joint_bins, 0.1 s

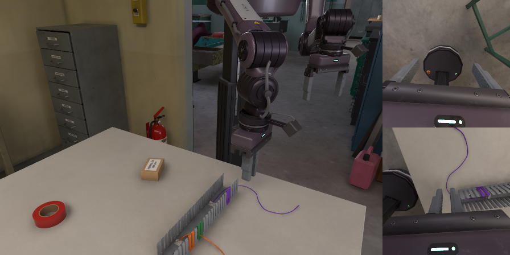R joints 69 18 -91 14 -69 3 53, 609 -350 903, -1 0 -100, 55 -84 0, 15. L joints 13 -6 -33 97 4 -111 30, 444 -8 1008, 0 0 -100, 0 -100 0, 110. Torso joints 895. Camera 1087 -657 1277, -86 30 -42, 33 94 -1

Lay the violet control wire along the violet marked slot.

127 127 108 132 138 142 143 34 128 128 128 128 128 128 128 255 128
